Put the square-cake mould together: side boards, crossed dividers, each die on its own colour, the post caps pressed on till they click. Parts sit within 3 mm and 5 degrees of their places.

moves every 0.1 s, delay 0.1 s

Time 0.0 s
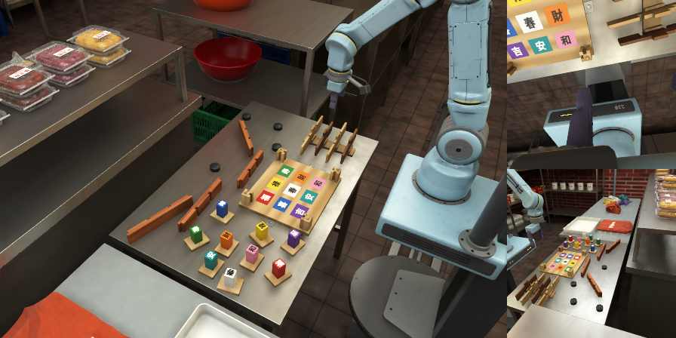C542 R558672517499600500549500587072e612568485

hold
R494502498500503500500
R484506494499507501500
R472511489498511501500
R462516485497516501500
R455518483496519501500
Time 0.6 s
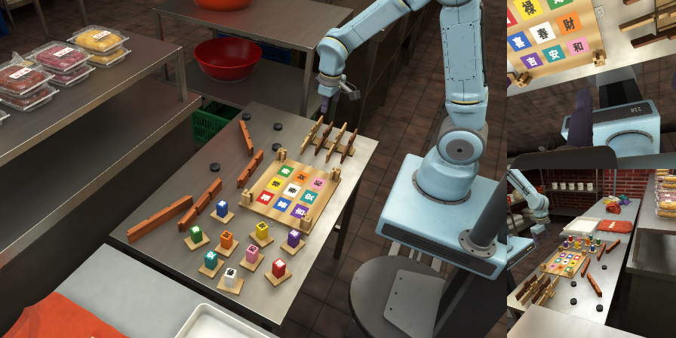C542 R547676513498600498563503578072e602571487

R453519482496519501500
R453519482496520501500
R453519482496520501460
R453518482496520501460
R453518482495519501461
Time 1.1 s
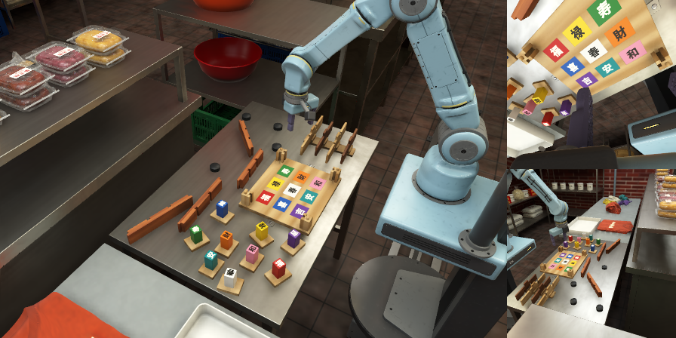C542 R519687501494599490588510546052e582582487

R453519482495519500500
R454520482495520500500
R453519482495520500500
R453519483495519499500
R453520483495519499500
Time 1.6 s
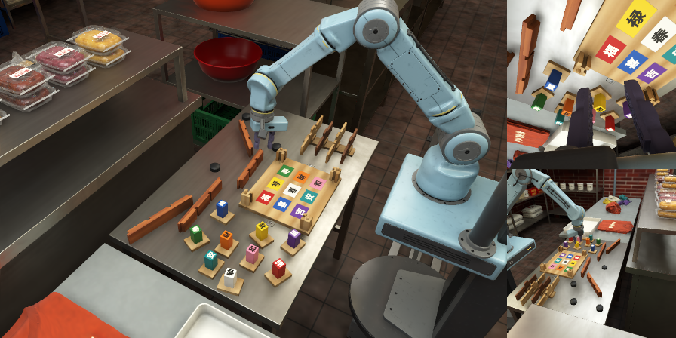C542 R493698491491598483599510510030e563598483

R453520482495519499500
R454519483495519499500
R454520483495519499500
R454520483494519498500
R455519483494518498500
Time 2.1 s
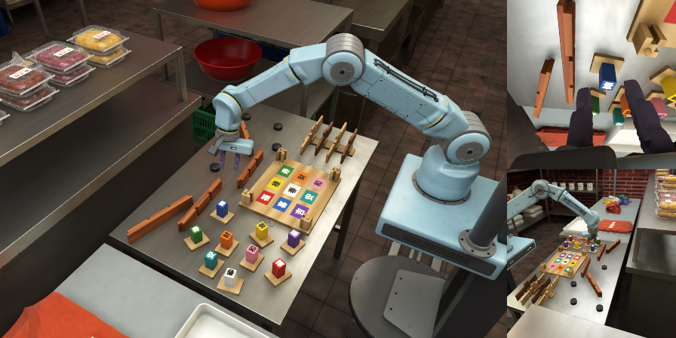C542 R471708482488597477597506477030e547620477

R458519485495517498500
R464517487495514499500
R472514491496511499500
R482511495498507499500
R490507497499504500500
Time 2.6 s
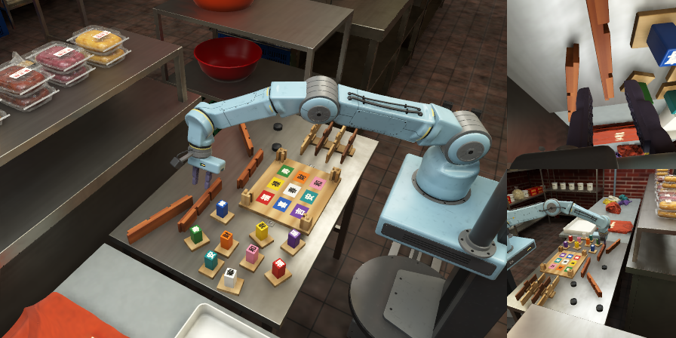C542 R454716475486595473589500454030e538645475

hold
hold
hold
R501501501
R505506501
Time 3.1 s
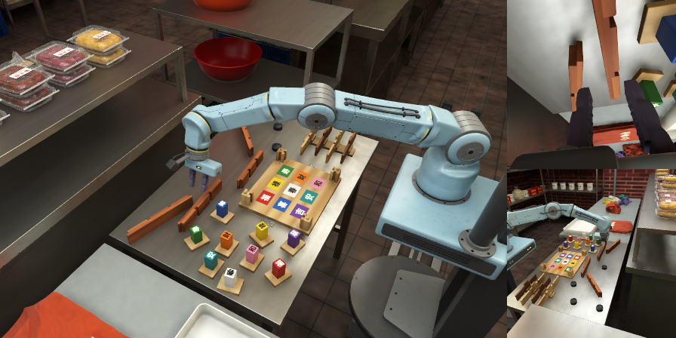C542 R453717474486595473588500453030e538646475

R509512501
R509519499
R506525498
R501526496
R498522495
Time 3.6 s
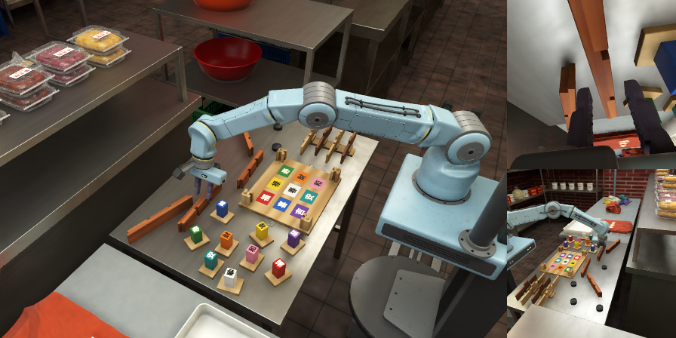C542 R456728474486595473588500453030e537647475

R499516495
R501510496
R501505498
hold
R500500500
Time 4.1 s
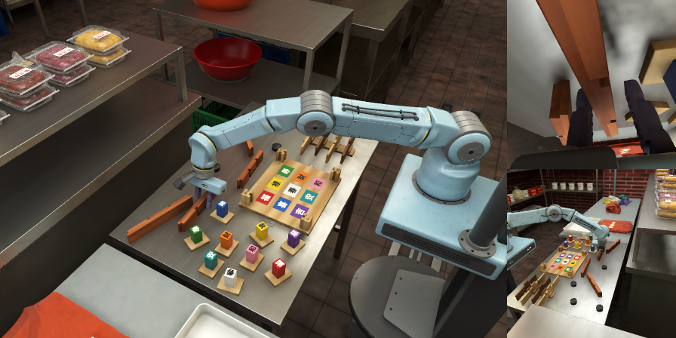C542 R456733472486595473588500453030e537651474

R500500500500500500478
R500500500
hold
hold
hold
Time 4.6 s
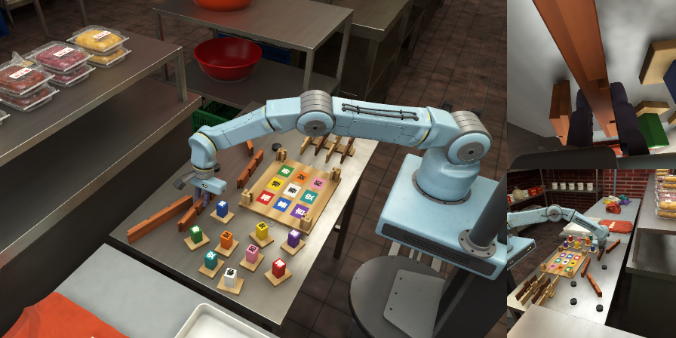C542 R456733472486595473588500453017e537651474

hold
hold
hold
R502490501
R505480502
R514470508
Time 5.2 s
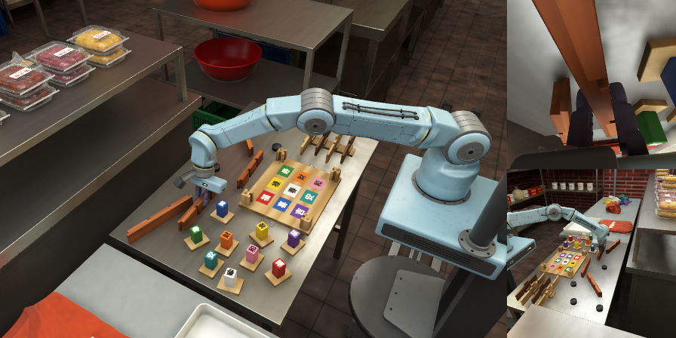C542 R457729473485595473588500453017e538646474

R524469514
R533472519
R539478521
R542484522500501500500
R543488524
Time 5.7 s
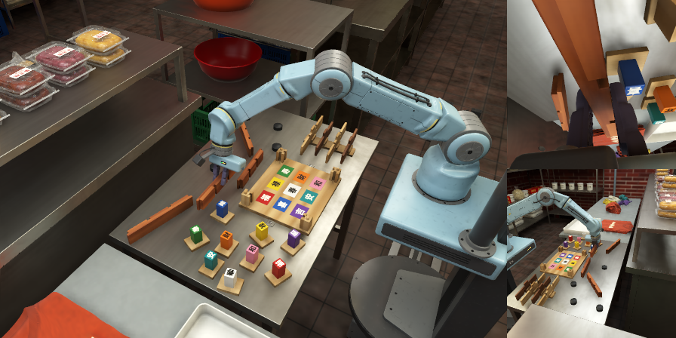C542 R475716483485595473588501452017e547620479

R543492524
R544494525
R543496524500501499500
R541499523
R535502519
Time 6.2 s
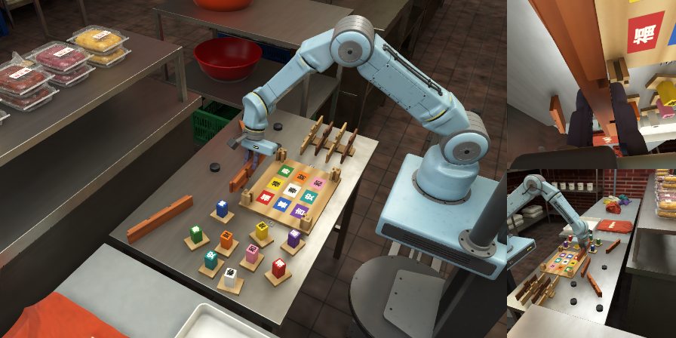C542 R500713497485595473587500451017e557605489

R529503516
R520504511
R512504507
R506503503
R502501501
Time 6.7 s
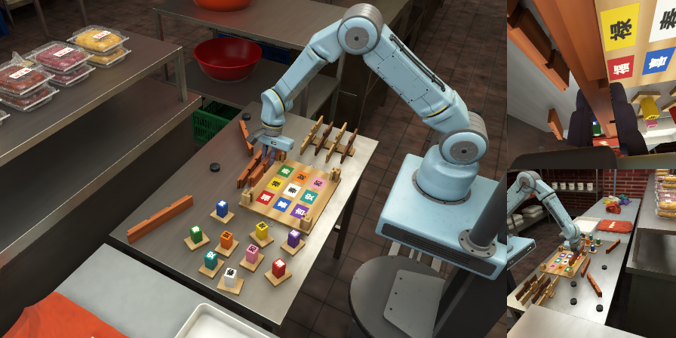C542 R507715502485595473587500451017e561603495

hold
hold
R499503502501501500500
R499507503502501500500
R499507502502500499500
R500506501
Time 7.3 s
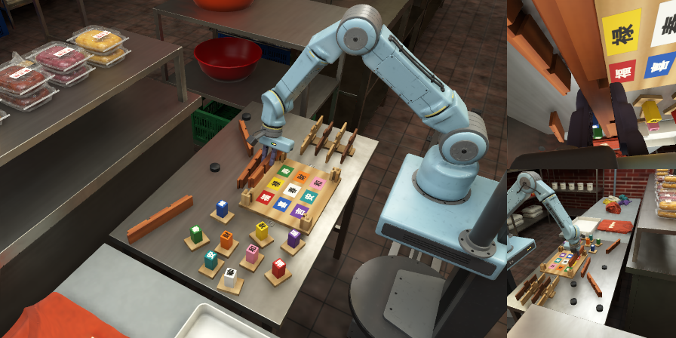C542 R507717503485596475587501450017e560604494

R500506500
R500505499
R499502497
R498501497
R498502498
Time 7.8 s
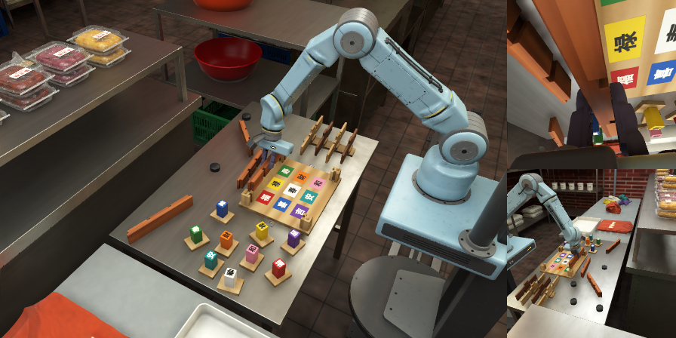C542 R507720502485596476587501451017e559606494

R499502499499500501500
R500502500498500501500
R501502501498500501500
hold
hold
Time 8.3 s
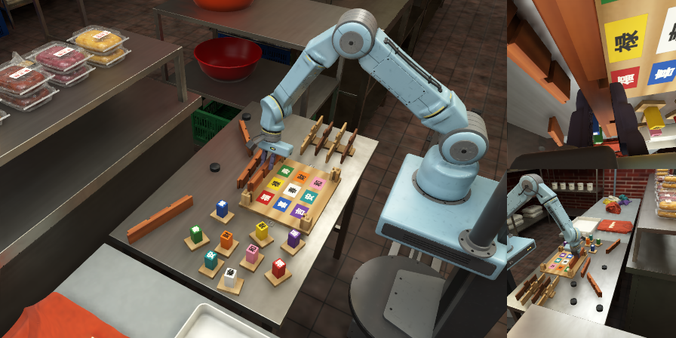C542 R507721502484595474587501451017e559606496

hold
R500505500
R500510500
R500513500499500500500
R500512500
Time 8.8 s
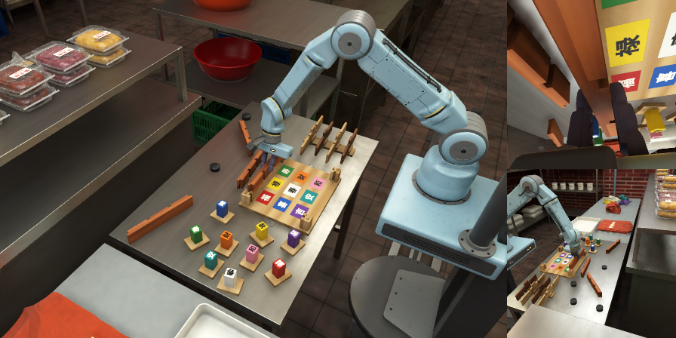C542 R507724502484595473587501451017e557609498

R500512500
R500511500
R500507500
R500504500
hold
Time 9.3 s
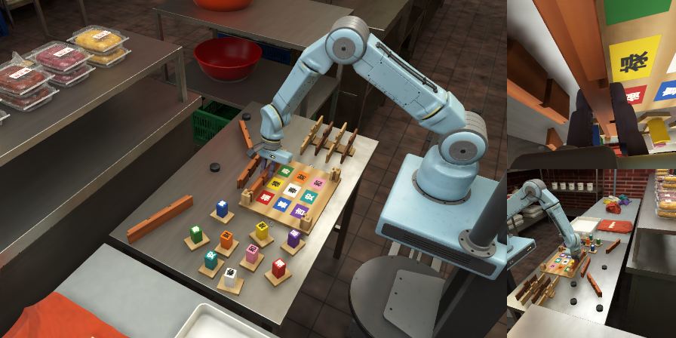C542 R507729502484595473587500451017e556613500

hold
R500500500
hold
R500500500500500500513
hold
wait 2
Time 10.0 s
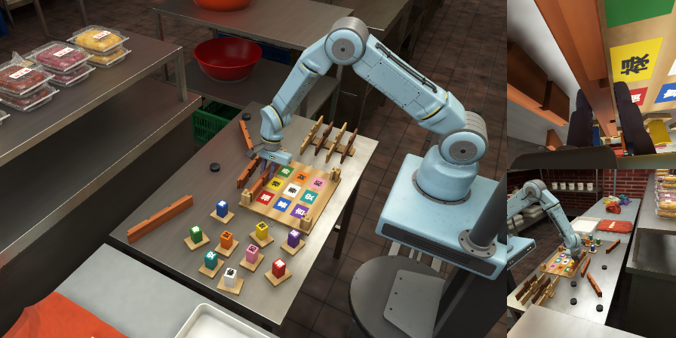C542 R507730502484595473587500451030e555613500

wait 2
R500499501
R499496501
R499488501
R500478500
R500466501
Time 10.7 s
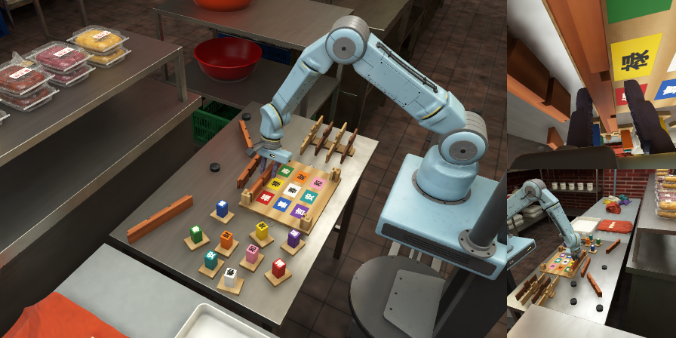C542 R506724503484595473587500451030e557609498

R498460506501498500500
R492469521505491501500
R486483537508485500500
R483495546509482499500
R482501548510480499500
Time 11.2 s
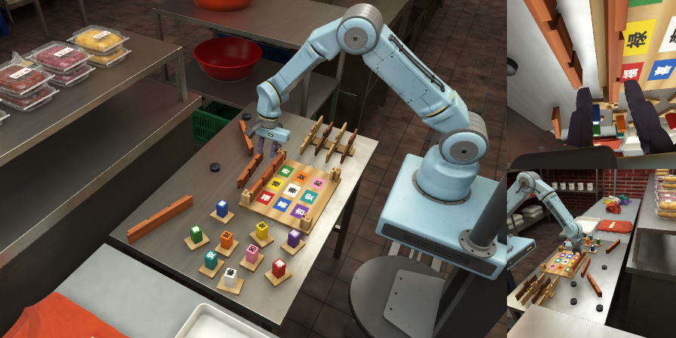C542 R502711514488597479594504465030e559606497

R483505547510480499500
R483506546509480499500
R483508546508480498500
R484509544508482497500
R486510538507485497500
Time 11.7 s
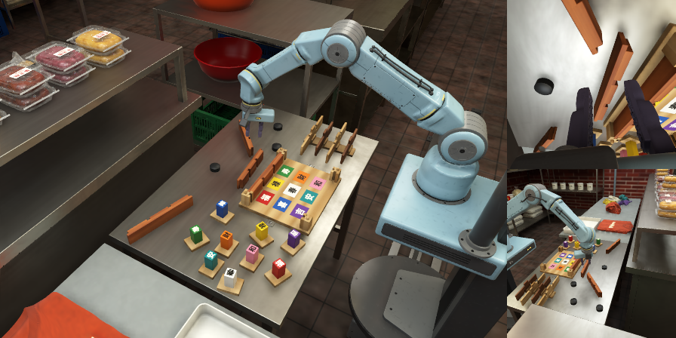C542 R492714542497600494600503506030e553622507

R489510531505487498500
R492509521503491499500
R495507513502494499500
R498504505
hold
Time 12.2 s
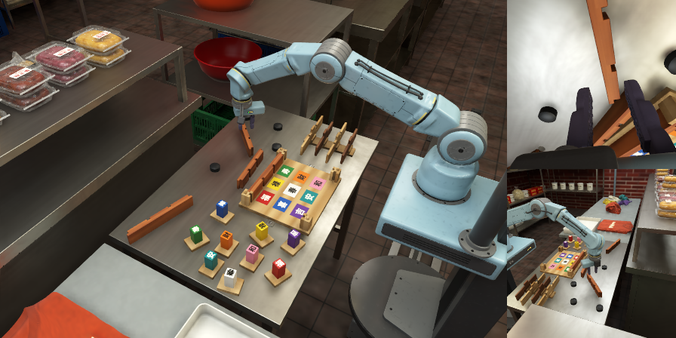C542 R488718552501600499598500522030e550634512

R500500500
hold
R500501501
R501504506
R503510511
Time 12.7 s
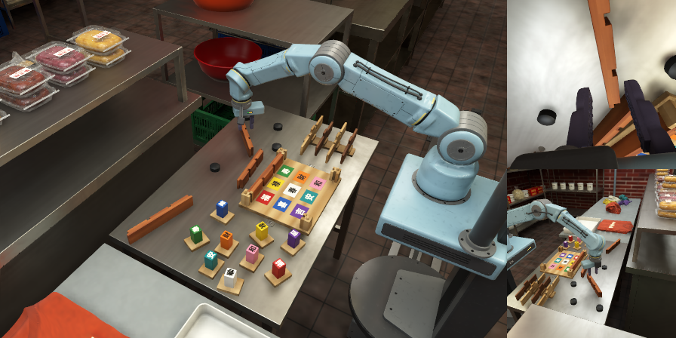C542 R488719552500600499598500522030e550635512

R502518513
R501522511501501501500
R500523507
R501521503500500500500
R501516500
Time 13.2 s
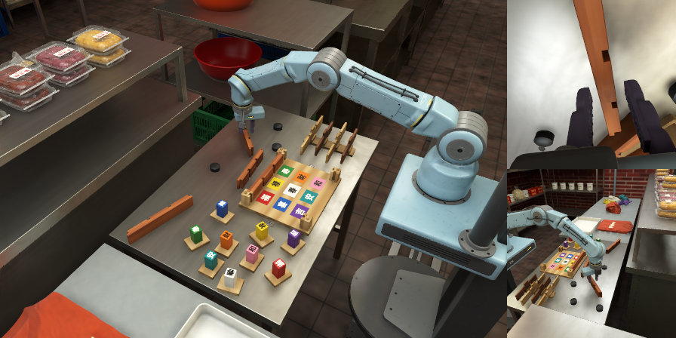C542 R489729558500600500598500521030e549644516

R502510500
R502505500
hold
hold
R500500500500500500478
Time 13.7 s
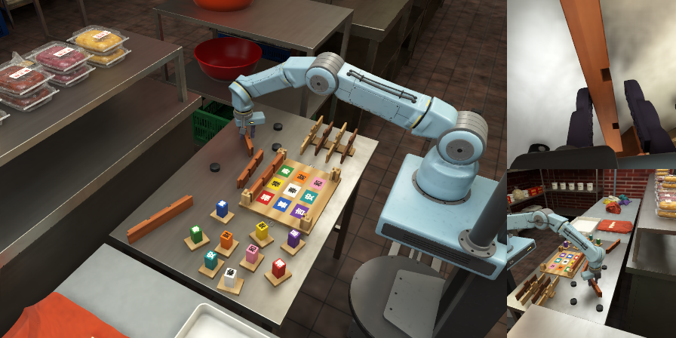C542 R489733558500600500598500521030e549645516

hold
hold
hold
hold
hold
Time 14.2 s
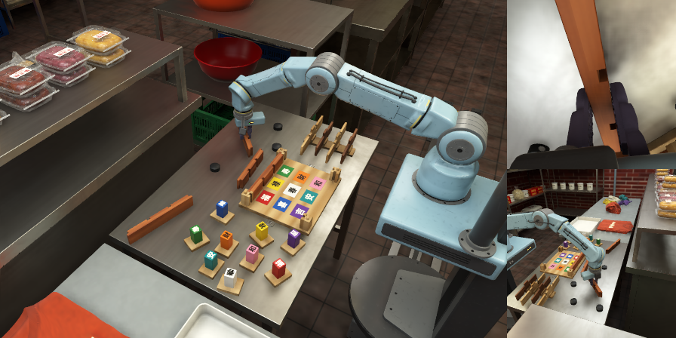C542 R489733558500600500598500521017e549645516

hold
hold
R500489500
R501477498
R504467487500497500500
R506465474500493500500
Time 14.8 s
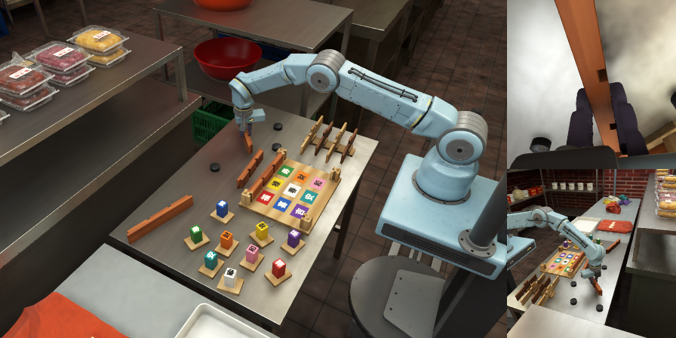C542 R490727557500600500598500522017e550637514

R509471461500490500500
R511479453500488500500
R512486451500488499500
R513489450500487499500
R513492450500487500500
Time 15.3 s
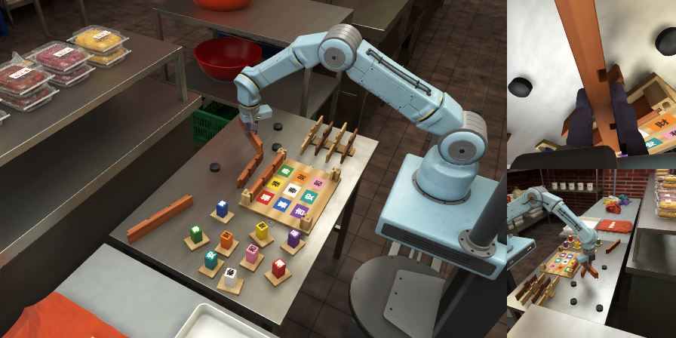C542 R496714534500600500591500541017e555615500

R513494449500487500500
R513496448500487500500
R512497449500487500500
R512498448500487500500
R512499449500487499500
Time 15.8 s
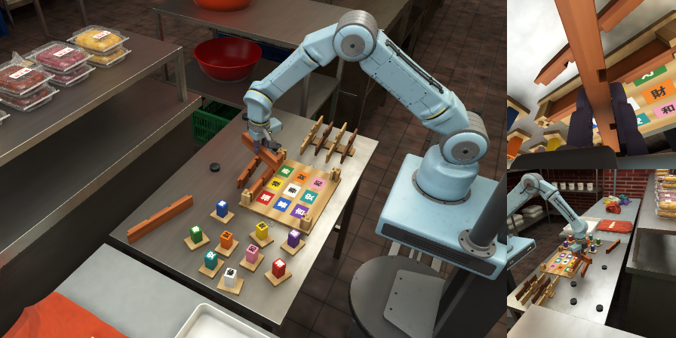C542 R504712503499600501576500565017e559603486

R513501450500487499500
R513502450500487500500
R513502449499487500500
R512503452500488500500
R510504458500489500500
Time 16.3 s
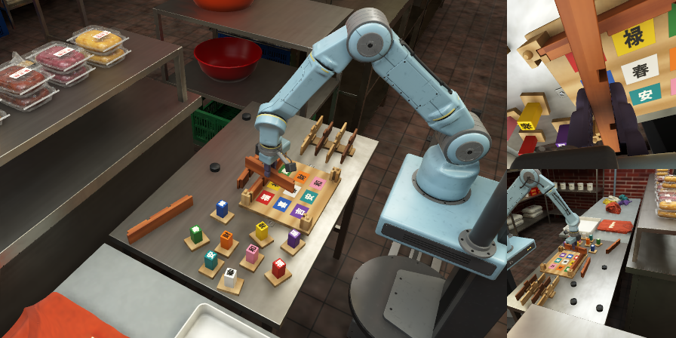C542 R511713475499600500559500581017e561598472

R509504465500491500500
R506505475500494500500
R504505483500496500500
R502503492
hold
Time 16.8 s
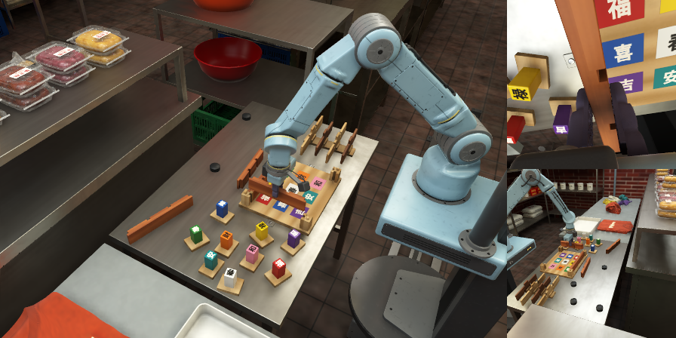C542 R515716463499600501549500587017e562598465

hold
hold
hold
R500503500500500501500
R499507500
R499507500501500502500
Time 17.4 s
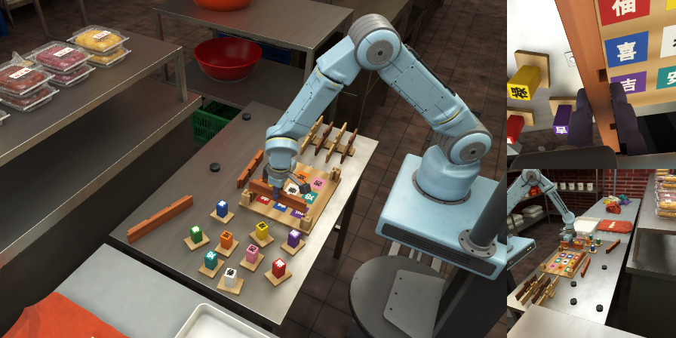C542 R514717463498600500549501587017e561599465

R500506500
R501505500
R500505500
R502503499
R503502498
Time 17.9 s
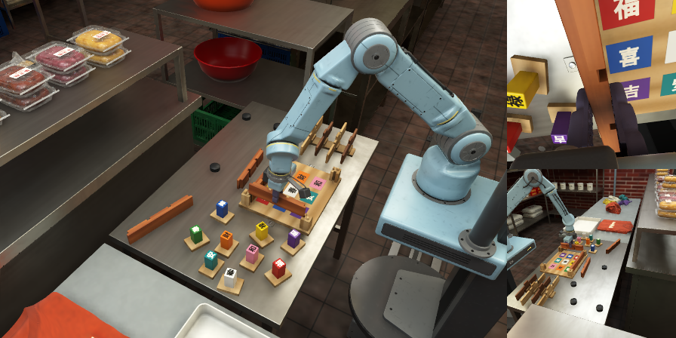C542 R515720463497600501550501587017e560600464

R502501498
R501502499499500499500
R500503500498500497500
R500503500
hold
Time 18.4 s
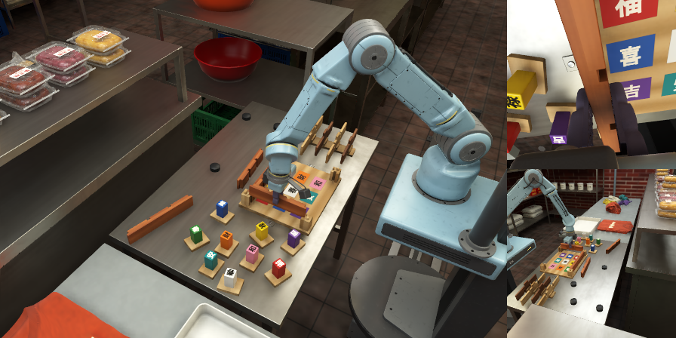C542 R515721463499600500549501587017e559601465

hold
R500505500
R500510500
R500513500
R500513500
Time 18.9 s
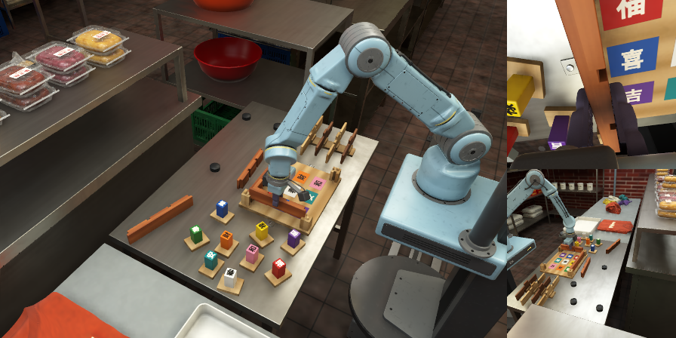C542 R515725463499600500549501587017e557604465

R500513500
R500511500
R500507500
R500504500
R500502500
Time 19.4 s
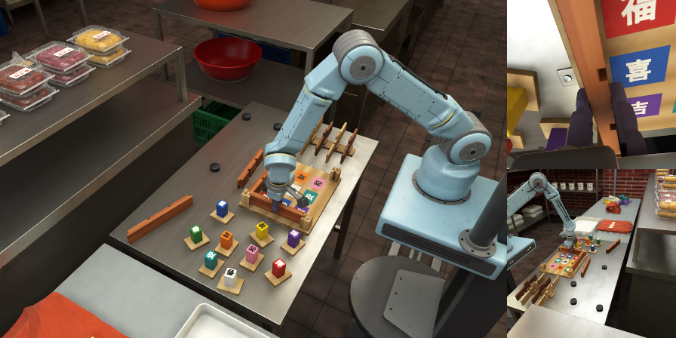C542 R515730463499600500549501587017e554607465

hold
hold
R500501500500500499513
hold
hold
hold
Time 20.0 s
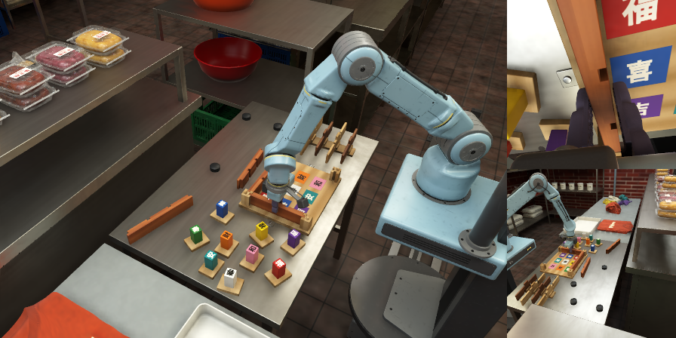C542 R515730463500600500550500587030e554608465

hold
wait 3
R500498499
R500495499
R500486499
R498476500500499500500
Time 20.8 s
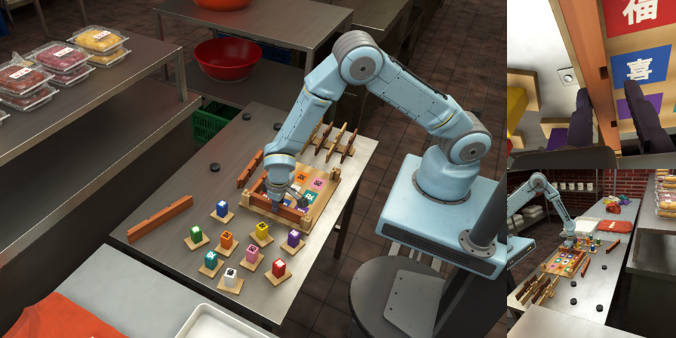C542 R515727462500600500550500587030e555606465

R493465501499496501500
R486461502498492503500
R473474503497484505500
R460490504496477507500
R453500506496474509500
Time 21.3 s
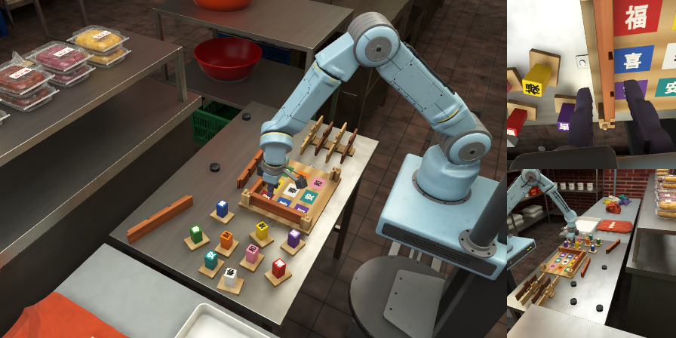C542 R506713463495600496533505594030e559600472

R453503506496473510500
R454506505497473511500
R453507505498473512500
R452508505499473513500
R453509506499474513500
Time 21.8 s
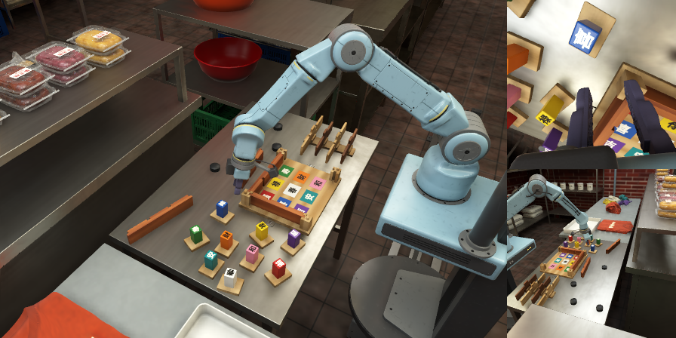C542 R480714466480597484481512597030e551615487

R454511505500474513500
R455511505501475514500
R460511504502478513500
R466511504502482511500
R476510502501487508500
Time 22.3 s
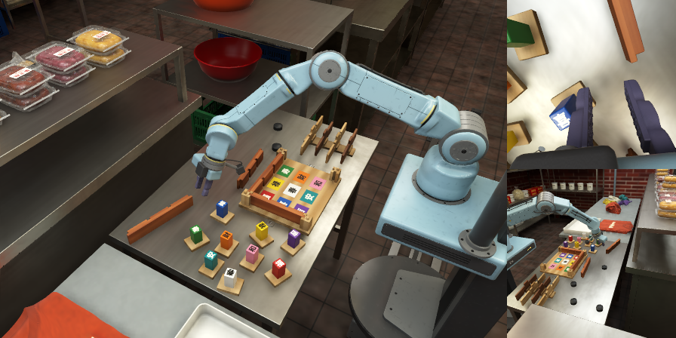C542 R457719469468591474438500579030e543637495

R484509501501492506500
R492505501
R498503499500499501500
hold
R500500500
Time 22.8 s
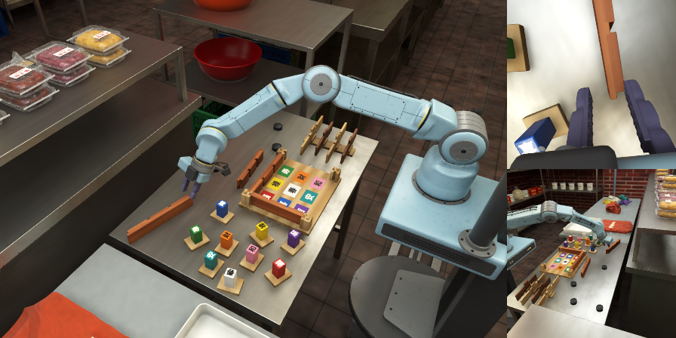C542 R451722469464589472430495572030e542642496

R498500500
R492501498
R485504496
R481510494500501500500
R482515491
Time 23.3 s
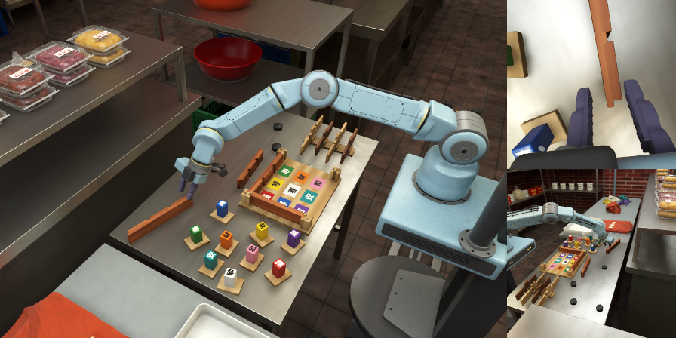C542 R447723468464589472431495572030e539650491

R486518491
R491518494
R493515497
R493510499
R496505499
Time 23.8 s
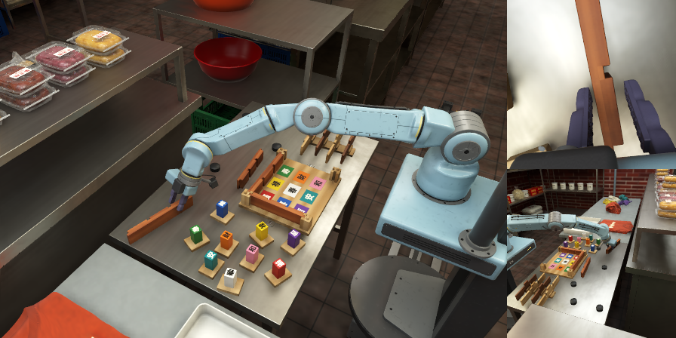C542 R441732465464589472431495572030e537664483

hold
hold
R500500500500500500478
hold
hold
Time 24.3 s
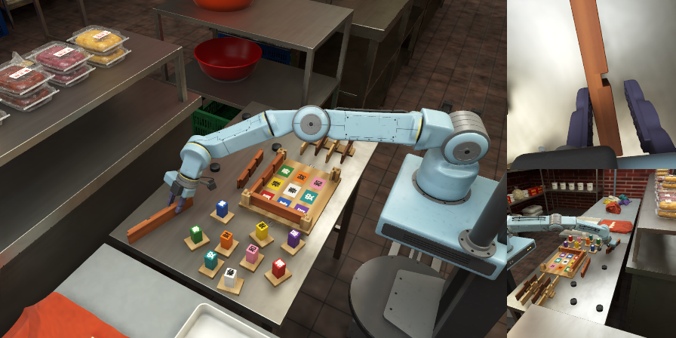C542 R440733465464589472431495572027e536665483

hold
hold
hold
hold
hold
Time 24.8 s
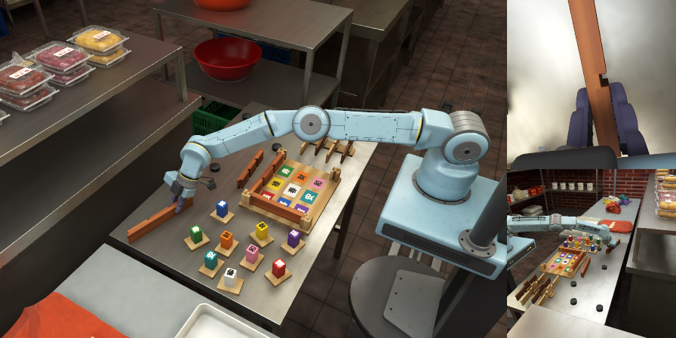C542 R440733465464589472431495572017e536665483

R503489501
R506478502
R514475504500499500500
R523481504499498500500
R528483505499498500500
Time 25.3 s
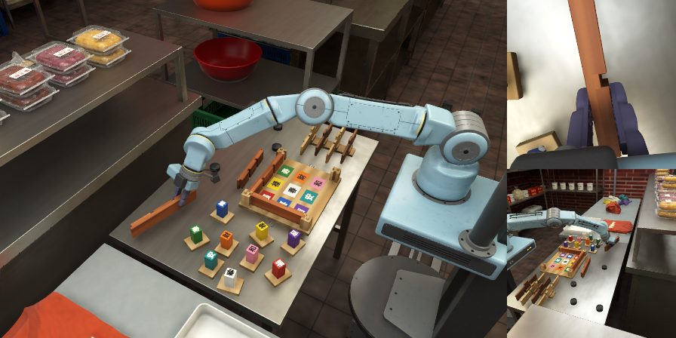C542 R446725466465589471430495571017e539649491

R533484506500498500500
R540487507500497499500e520459528
R545488508499497499500
R550490509499496499500
R554491509499496499500
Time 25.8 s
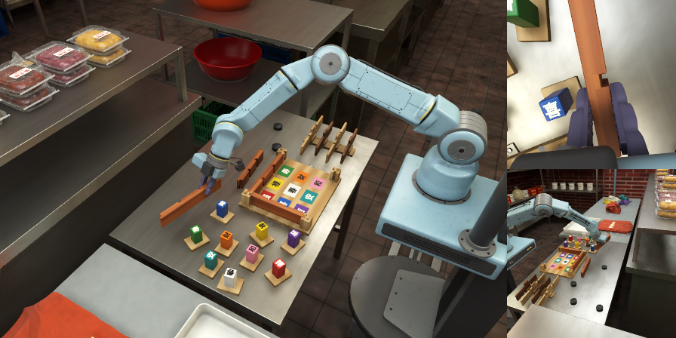C542 R471717471467589469426496567017e550627505

R556493510499496499500
R555494510500496499500
R555495510500496499500
R556495510499496499500
R555496510499496499500
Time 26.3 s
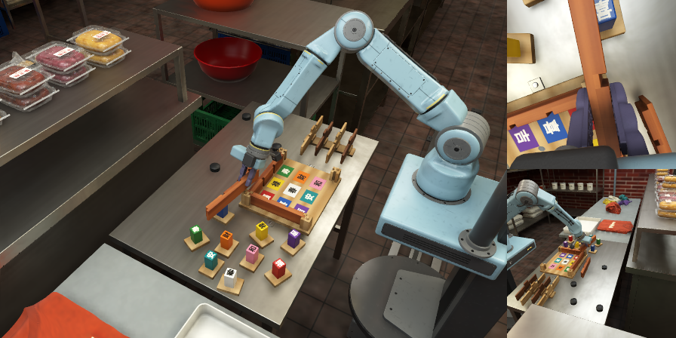C542 R498714476470589467422497562017e565610517

R554497509499496500500
R555498509499495500500
R556499510499496499500
R555500510499496499500
R556500509499496499500
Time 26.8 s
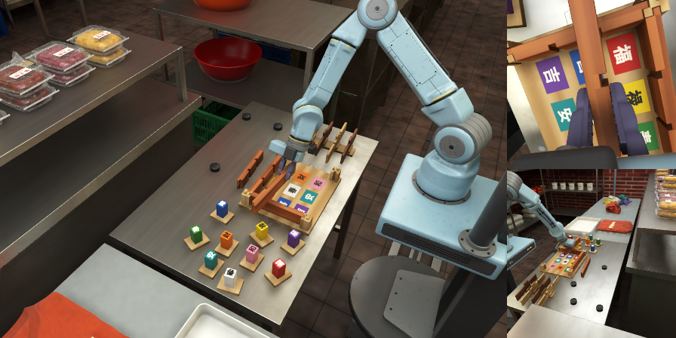C542 R528713482473589464417498556017e581601526

R555500510499496499500
R553501509499496500500
R546502508499496500500
R537503506499497500500
R526504504
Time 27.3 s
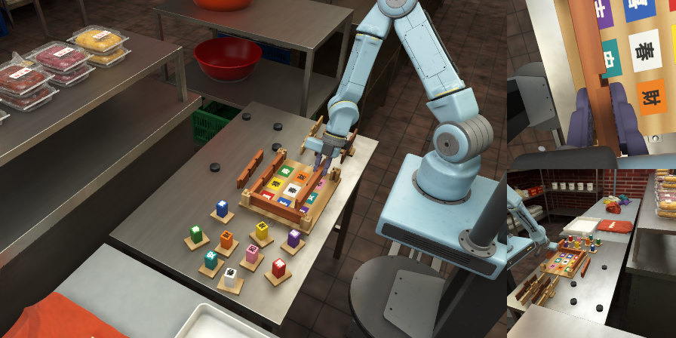C542 R555714487476589461414499551017e595598534

R516504503500499500500
R508503502500499499500
hold
hold
hold
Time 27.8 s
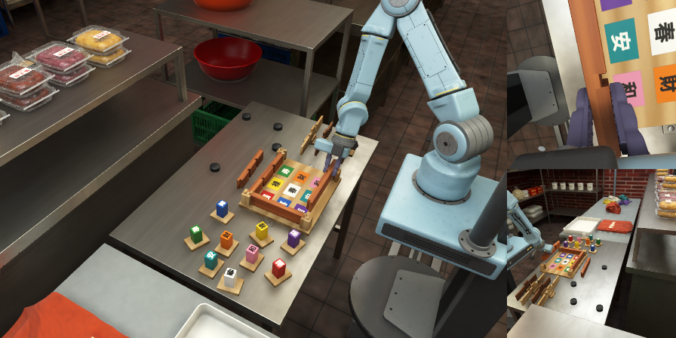C542 R559716488477589461413500550017e597598535

R498504501499500501500
R497509502
R498509501498500500500
R499507499
R500506500499500501500
